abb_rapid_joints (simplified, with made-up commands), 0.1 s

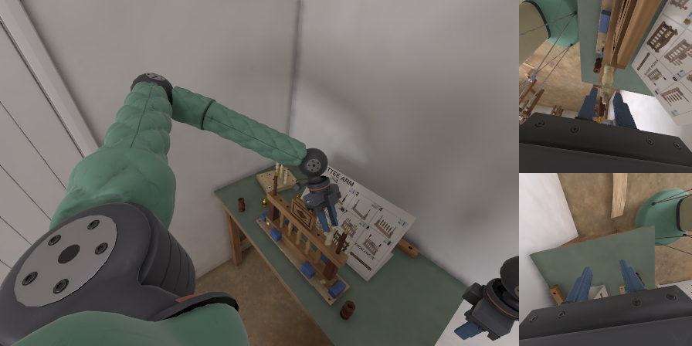R joints 94 43 -114 124 79 -71 -1, 601 -125 242, 0 0 -100, -99 12 0, 50. L joints 101 68 -120 127 106 -48 -51, 574 240 287, -6 -53 -85, 99 -12 1, 30. Torso joints 821. Base. Camera 122 66 833, 53 59 -62, 74 -67 -1
T_ROB_R: MoveAbsJ [93.7,43.1,-113.5,124.1,79.5,-71.1,-0.9], v10, fine, tool0;
T_ROB_R: g_MoveTo 49.6;
T_ROB_L: MoveAbsJ [100.7,68.1,-120.3,126.6,105.9,-47.7,-51.4], v10, fine, tool0;
T_ROB_L: g_MoveTo 29.5;
Set_torso [821.0];
Set_base [0.0,0.0,0.0];

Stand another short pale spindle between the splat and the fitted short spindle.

T_ROB_L: MoveAbsJ [102.4,70.5,-119.1,125.4,108.6,-51.6,-53.3], v200, fine, tool0;
Set_base [0.1,0.0,0.0];
